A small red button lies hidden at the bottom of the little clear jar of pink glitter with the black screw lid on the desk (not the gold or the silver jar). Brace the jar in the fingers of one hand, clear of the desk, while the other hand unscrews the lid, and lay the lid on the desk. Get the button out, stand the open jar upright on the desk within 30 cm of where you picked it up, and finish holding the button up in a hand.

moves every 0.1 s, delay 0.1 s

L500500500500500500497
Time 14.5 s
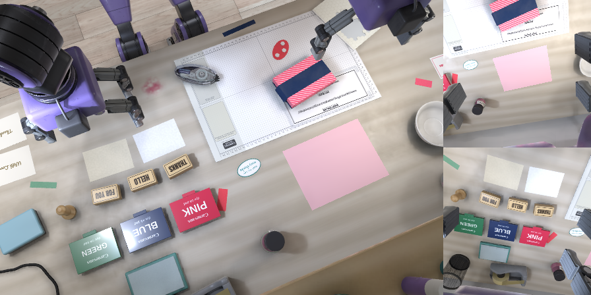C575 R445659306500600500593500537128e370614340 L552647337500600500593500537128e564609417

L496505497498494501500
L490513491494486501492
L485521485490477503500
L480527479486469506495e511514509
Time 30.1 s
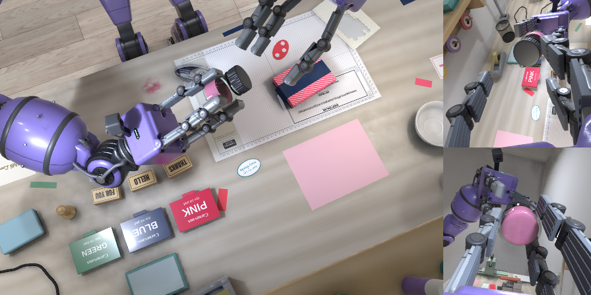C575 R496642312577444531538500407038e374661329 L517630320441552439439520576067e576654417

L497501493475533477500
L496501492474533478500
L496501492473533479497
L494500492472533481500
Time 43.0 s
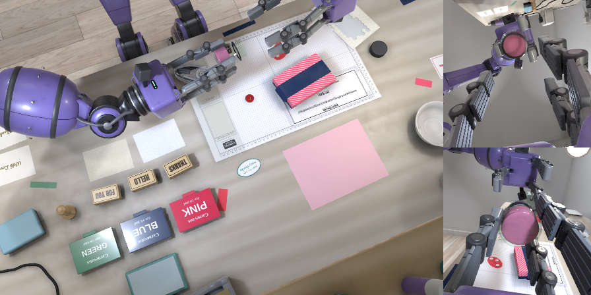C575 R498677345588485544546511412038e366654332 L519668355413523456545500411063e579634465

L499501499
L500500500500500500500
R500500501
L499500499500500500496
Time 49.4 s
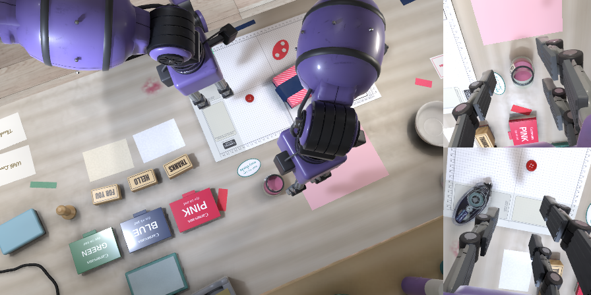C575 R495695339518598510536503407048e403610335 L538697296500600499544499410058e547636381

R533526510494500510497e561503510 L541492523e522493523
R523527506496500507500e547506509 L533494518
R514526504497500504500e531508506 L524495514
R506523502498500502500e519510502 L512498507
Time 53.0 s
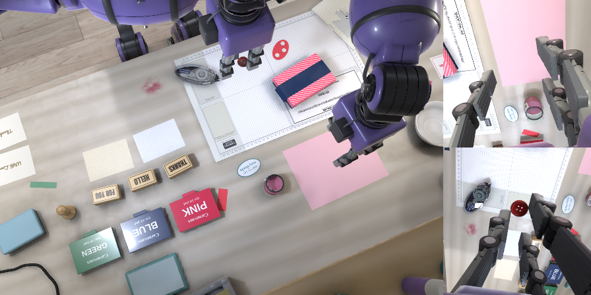C575 R505669340500600500535500406019e421607338 L559693308500600500544500410058e558633392

hold
hold
hold
hold
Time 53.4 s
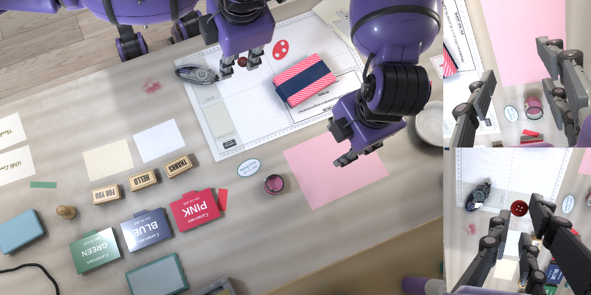C575 R505669339500600500535500406019e421607338 L559693308500600500544500410058e558633392

hold
hold
hold
hold
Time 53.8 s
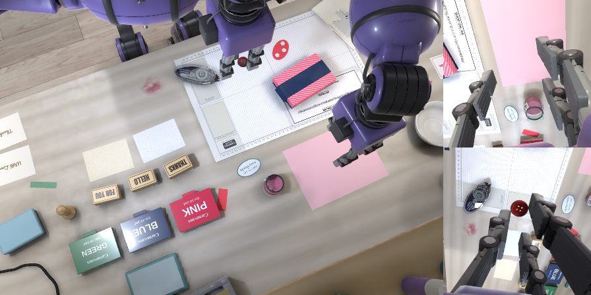C575 R505669340500600500535500406019e421607338 L559693308500600500544500410058e558633392

done
